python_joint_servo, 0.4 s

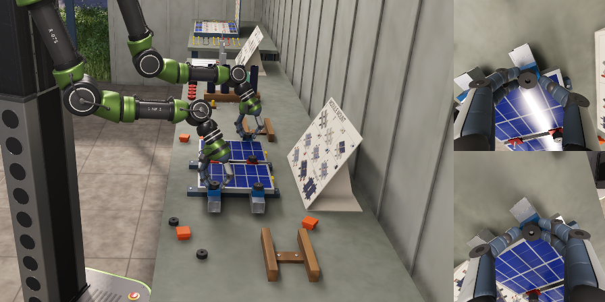R joints -33 11 73 -32 -57 -125, 524 12 102, 0 0 -100, -98 18 0, 30, tips 0 -24 145, 12 23 146, -12 23 146. L joints 35 10 75 32 -58 125, 511 461 102, 0 0 -100, 99 -15 0, 29, tips 0 24 145, 12 -23 147, -12 -23 147. Torso joints 837. Base. Camera 952 -1322 845, -26 88 -41, 95 30 5
right.servo_j([-0.582, 0.193, 1.277, -0.559, -1.000, -2.186])
right.gripper.move(0.030)
right.move_thumb(0.000, -0.024, 0.145)
right.move_index(0.012, 0.023, 0.146)
right.move_middle(-0.012, 0.023, 0.146)
left.servo_j([0.610, 0.167, 1.310, 0.559, -1.006, 2.187])
left.gripper.move(0.029)
left.move_thumb(0.000, 0.024, 0.145)
left.move_index(0.012, -0.023, 0.147)
left.move_middle(-0.012, -0.023, 0.147)
torso.move(0.837)
base.move(0.000, 0.000, 0.000)

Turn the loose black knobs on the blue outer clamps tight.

right.servo_j([-0.615, 0.265, 1.178, -0.687, -1.233, -1.786])
right.gripper.move(0.023)
right.move_thumb(0.000, -0.017, 0.144)
right.move_index(0.012, 0.018, 0.146)
right.move_middle(-0.012, 0.019, 0.146)
left.servo_j([0.644, 0.240, 1.211, 0.688, -1.243, 1.783])
left.gripper.move(0.010)
left.move_thumb(0.000, 0.017, 0.144)
left.move_index(0.012, -0.017, 0.145)
left.move_middle(-0.012, -0.017, 0.146)
